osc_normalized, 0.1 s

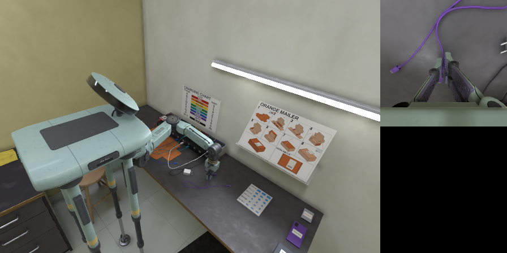R 612 -272 794, 1 0 -100, -19 98 0, 2. Base. Camera -204 -777 1808, 63 56 -55, 70 -71 8

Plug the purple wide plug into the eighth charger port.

[-0.005, 0.005, -0.028, 0.000, 0.000, 0.000, 0.99, 0.000, 0.000, 0.000]
